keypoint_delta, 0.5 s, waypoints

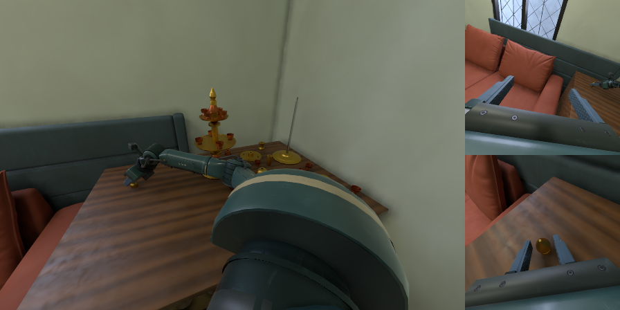R -423 402 525, -71 68 19, 25 0 97, 43. L -528 105 -197, -61 29 73, 77 0 64, 110. Base. Head -66 29. Camera 442, 0 48 88, 100 0 0

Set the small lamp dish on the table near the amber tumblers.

R525434497499501509504501507 L500500500 B500500500 E501500
